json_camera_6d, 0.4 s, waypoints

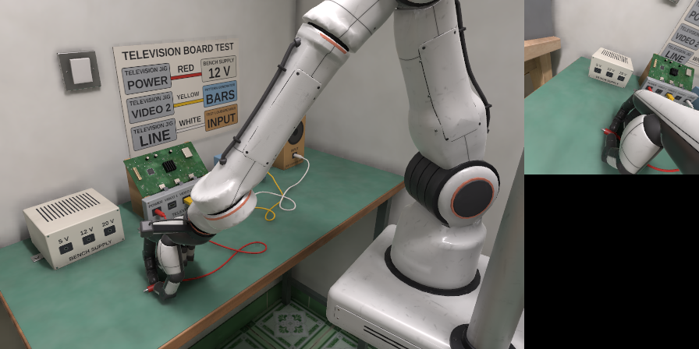R -208 230 734, -22 94 26, -57 -34 75, 0, tips 25 53 153, 26 80 155, 9 64 90, -14 61 80, -31 59 73. Base. Camera 508, 0 -91 -41
{"arm": {"position": [-0.208, 0.230, 0.734], "rotation": [-0.793, -0.012, -0.610, -0.570, -0.341, 0.747], "gripper": 0.000, "thumb": [0.025, 0.053, 0.153], "index": [0.026, 0.080, 0.155], "middle": [0.009, 0.064, 0.090], "ring": [-0.014, 0.061, 0.080], "little": [-0.031, 0.059, 0.073]}, "base": [0.000, 0.000, 0.000]}

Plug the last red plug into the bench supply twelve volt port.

{"arm": {"position": [-0.208, 0.227, 0.734], "rotation": [-0.790, -0.004, -0.613, -0.576, -0.338, 0.744], "gripper": 0.000, "thumb": [0.025, 0.059, 0.151], "index": [0.027, 0.076, 0.154], "middle": [0.009, 0.064, 0.089], "ring": [-0.015, 0.061, 0.080], "little": [-0.030, 0.059, 0.073]}, "base": [0.000, 0.000, 0.000]}
